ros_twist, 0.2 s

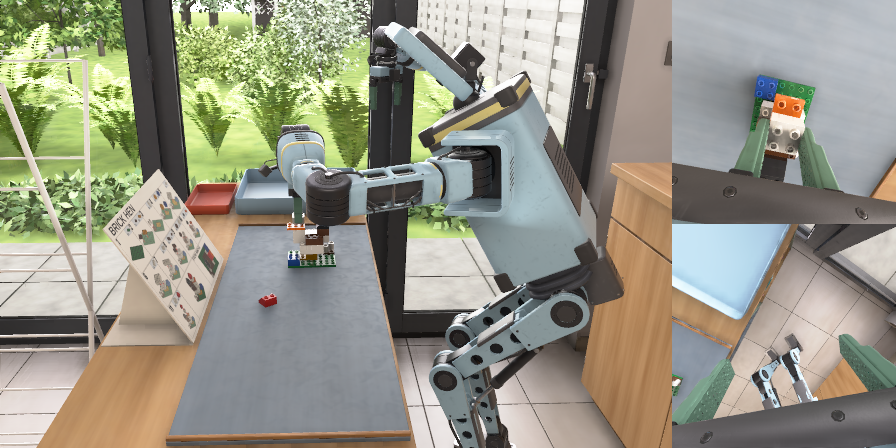R 459 -320 1111, 0 0 -100, -38 -93 0, 110. L 514 237 899, 0 -1 -100, 45 -89 0, 31. Base. Camera -136 1547 1446, 36 -86 -36, -92 -38 0

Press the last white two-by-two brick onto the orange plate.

right_twist: {linear: {x: 0.000, y: 0.000, z: 0.000}, angular: {x: 0.00, y: 0.00, z: 0.00}}
right_gripper: {position: 0.110}
left_twist: {linear: {x: -0.005, y: 0.000, z: -0.011}, angular: {x: 0.00, y: 0.00, z: 0.00}}
left_gripper: {position: 0.022}
cmd_vel: {linear: {x: 0.000, y: 0.000}, angular: {z: 0.00}}
